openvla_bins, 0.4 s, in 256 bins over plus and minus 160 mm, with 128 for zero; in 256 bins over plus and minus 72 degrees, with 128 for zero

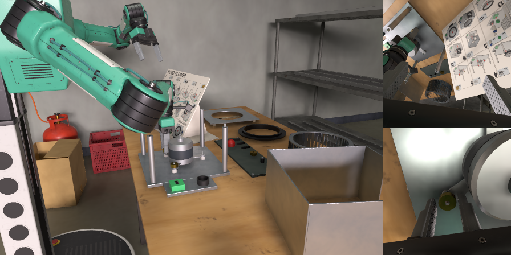R -95 72 1077, 3 95 30, 33 28 -90, 31. L -168 -290 1236, 35 93 -6, 52 -14 84, 110. Base. Camera 439, -3 -95 -30

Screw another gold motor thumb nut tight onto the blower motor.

128 128 128 126 49 102 73 128 128 128 128 128 128 255 128 128 128
